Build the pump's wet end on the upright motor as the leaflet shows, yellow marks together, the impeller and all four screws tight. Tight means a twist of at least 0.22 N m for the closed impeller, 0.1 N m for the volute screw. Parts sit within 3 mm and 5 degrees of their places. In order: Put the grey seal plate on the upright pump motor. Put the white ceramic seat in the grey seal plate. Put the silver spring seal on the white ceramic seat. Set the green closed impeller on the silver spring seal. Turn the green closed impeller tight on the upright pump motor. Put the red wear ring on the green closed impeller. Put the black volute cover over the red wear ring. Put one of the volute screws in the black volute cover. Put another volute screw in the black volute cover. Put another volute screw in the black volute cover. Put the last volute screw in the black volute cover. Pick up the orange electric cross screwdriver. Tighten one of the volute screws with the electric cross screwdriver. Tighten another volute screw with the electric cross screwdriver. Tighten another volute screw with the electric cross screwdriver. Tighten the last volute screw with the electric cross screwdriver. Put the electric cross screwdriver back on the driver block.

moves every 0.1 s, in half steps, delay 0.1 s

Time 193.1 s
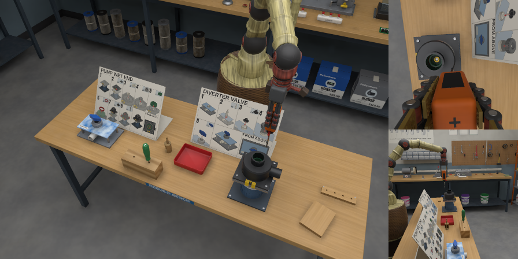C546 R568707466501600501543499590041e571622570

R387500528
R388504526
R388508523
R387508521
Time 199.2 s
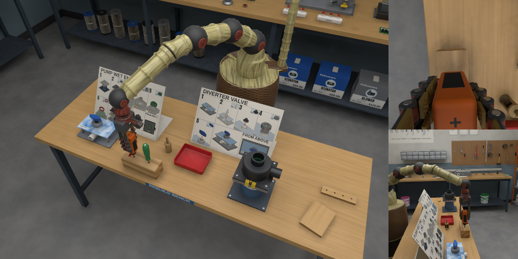C546 R421771492501600501542499591051e497673558

hold
hold
R502488504
R502476504
R503452502
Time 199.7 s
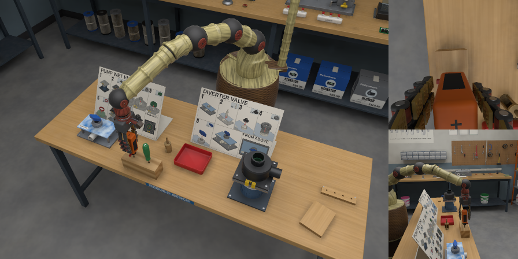C546 R421770492501600501542499591060e497672558

R503426502
R503404502
R502390504
R510386510
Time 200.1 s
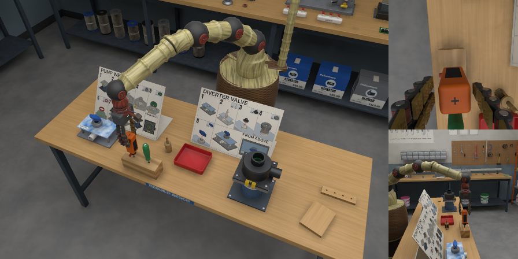C546 R421758492501600501542499591060e499667560

R525390520
R543412536500502500500
R560446550
R559476552500500500500
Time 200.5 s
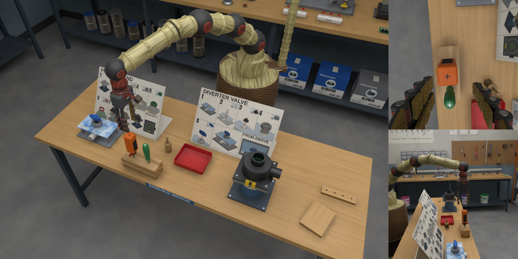C546 R426735497500600500543500590060e507650567

R542490537
R522496521
hold
hold
